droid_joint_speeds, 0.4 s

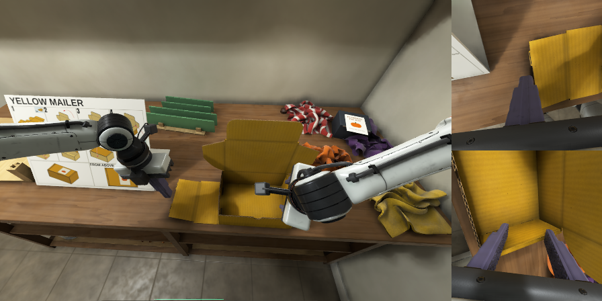R joints 101 36 -125 138 50 -81 39, 383 -179 71, 45 -15 -88, 83 -28 47, 63. L joints 88 51 -106 113 87 -67 57, 404 186 42, -1 -16 -99, -7 -99 16, 0. Torso joints 381. Base. Head 0 49. Camera 146 2 537, 66 0 -75, 0 -100 0

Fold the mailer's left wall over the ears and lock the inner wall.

[0.00, -0.01, 0.00, 0.00, 0.01, -0.01, 0.01, 0.52, -0.08, 0.06, -0.01, -0.04, 0.00, 0.11, -0.12, 1.00, 0.000, 0.000, 0.000, 0.000, 0.00, 0.00]
